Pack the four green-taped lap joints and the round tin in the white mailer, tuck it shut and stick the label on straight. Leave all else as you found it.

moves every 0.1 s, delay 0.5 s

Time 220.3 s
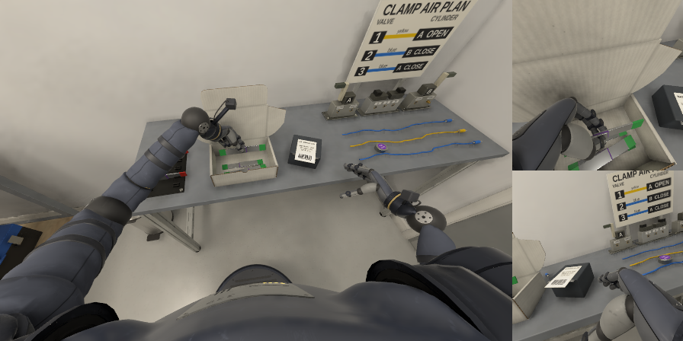C555 R583627330426557537533482593096t515488623i521606624m504606625r487607622l472604602e601616211 L491620360557581485517471406001t515462624i524446626m507445625r490457556l478458550e416600287

L500525499e499506493
L500531500t502486495i498509497m499507497
L499532500t501495499i499503499m500503499
L500528500t500501500i500499500m500499500
L500519500t500502500i500498500m500498500
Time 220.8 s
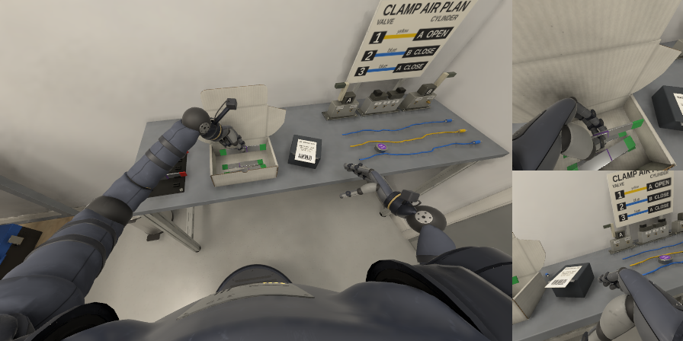C555 R583627330426557537533482593096t515488623i521606624m504606625r487607622l472604602e601616211 L491620361557581485517471406001t515462624i524446626m507445625r490457556l478458550e417600287

L500512500t500503500i500497500m500497500
L500505501501499500500t500504500i500496500m500496500
L500501502t500505500i500493500m500494500r500500503l500501504
L499497503502500501500r500501504l500501503
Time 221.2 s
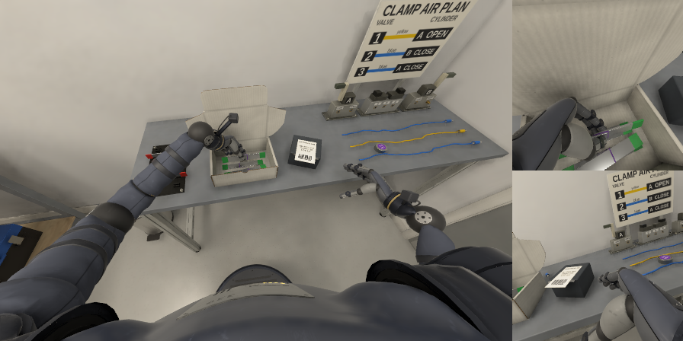C555 R583628330426557537533482593096t515488623i521606624m504606625r487607622l472604602e601616211 L491633360557581485517471406002t515462624i524446626m506445625r490457556l478458550e417604283

L499495503503500501500r500502507l501502505
L499496502503500501500r500501504l500501502
L500497502503500500500r499499503l500500502
L500498501r500500502l500500502
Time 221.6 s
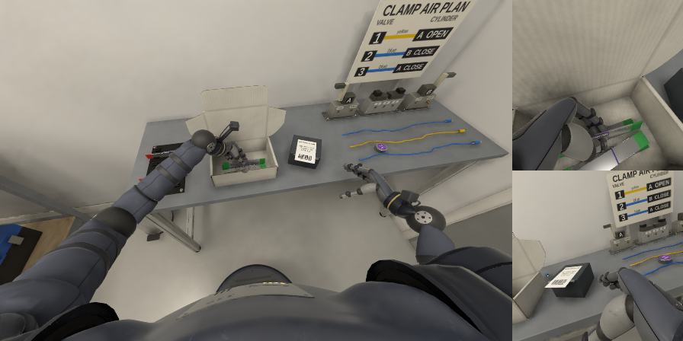C555 R583628330426557537533482593096t515488623i521606624m504606625r487607622l472604602e601616211 L491639361557581486517471406009t514466624i524443626m507442625r490457556l478458550e418606282

Lr500500502
hold
Lr500501501l501500502
Lr500501501
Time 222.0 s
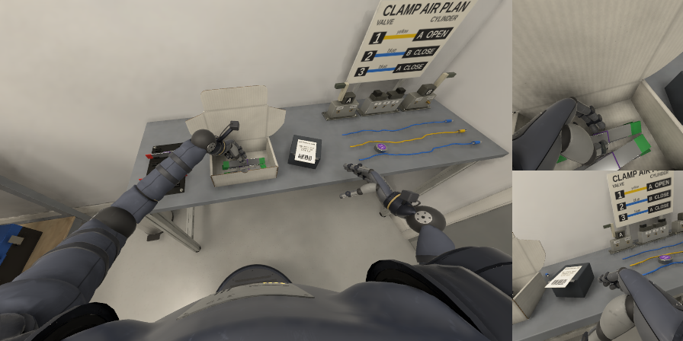C555 R583628330426557537533482593096t515488623i521606624m504606625r487607622l472604602e601616211 L491637362556582488518475405017t514469624i524437626m507437625r490459562l478460556e418606282

Rr500499500 Lr500501501
Ri501500500m501500500r500480501l501492504
Ri502500500m502500500r501448487l503463506 Ll500501501
Ri502500500r502439457l507440486
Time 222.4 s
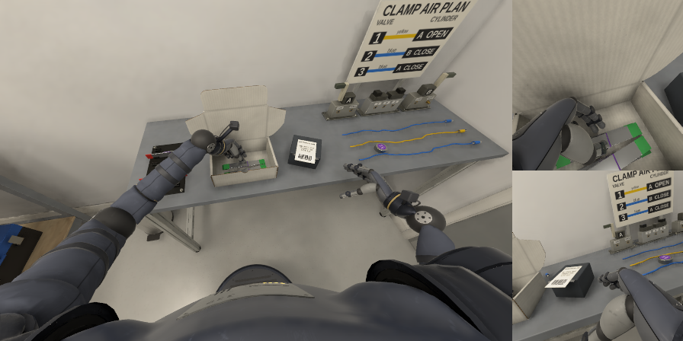C555 R583628330426557537533482593096t515488623i521606624m504606625r487607622l472604602e601616211 L491637362556582490517476404018t514470624i524437626m507437625r490459565l479460558e417606282

Rr502461448l506449460
Rr502488463l507477456
Rr501499489l501496475
Rr500500498l500500492
R501500501t500504501i500493501m500496500r500500497l500501495 L500499500
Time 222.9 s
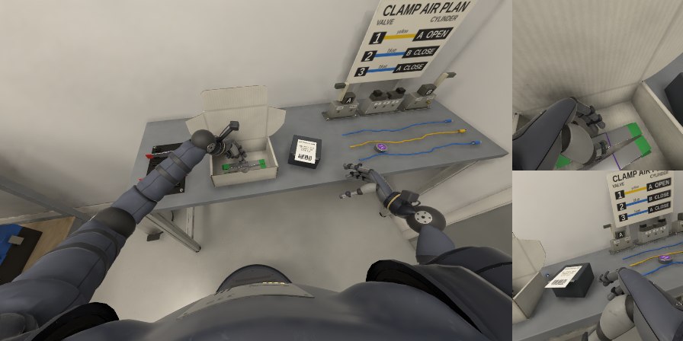C555 R583628330426557537533482593096t515488623i523605624m505606625r488565615l473577609e601616211 L491637362556582490517476404018t514470624i524437626m507437625r490460566l479461560e417606282

R506501505500502500500t500512501i500485501m500488500 L500493500501500500500
R513502510499504500500i500486500m500488500l500500498 L499484499502500500500t501503500i500497499m500497500
R525503519498508499500t500511500i501496500m500489500 L493473497503499499500
R535505527497511498500t500505500i501498500m500495500 L487465494503499498500i500497500
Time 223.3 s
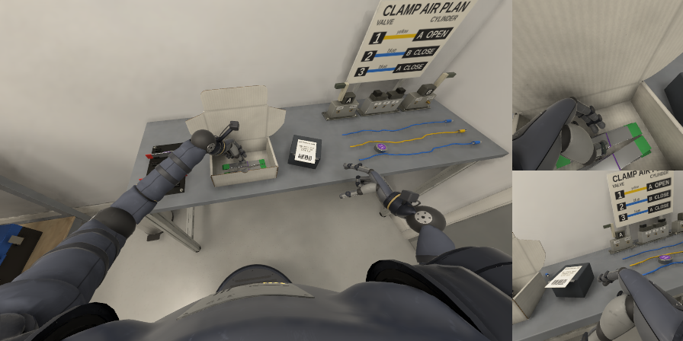C555 R583628330427557537533482593096t515488623i523606624m506606625r490540569l479538563e601616211 L491637362556582490517476404018t514470624i524437626m507437625r490460566l479461560e417606282

R540506532496513498500t500503500i500498500m500499500 L481459490502498497500t500501500
R542506534496514499500t500508501i500494500m500497500r500501498l500500499 L478457488502498495500e475488494
R544505535497514498500t500501500i500499500m500498500r500501500l500500499 L476456488502498495500
R544503534497514498500i500501500l501500500 L476456489501498495500
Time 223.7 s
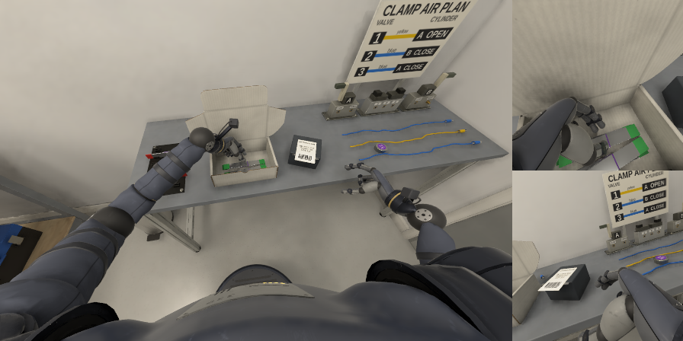C555 R587628333428557539536483592078t515499624i523590625m506594625r490540566l479539560e602616213 L491632362556582491518478404021t515471624i524436625m507435625r490460566l479461560e417605282

R544502534496514498500r500500501l500500501 L476456491501498495500
R544501534496514498500 L476456495502498495500
R545499534496514498500 L476457499503499496500
R545499533496514498500 L476457502503499496500
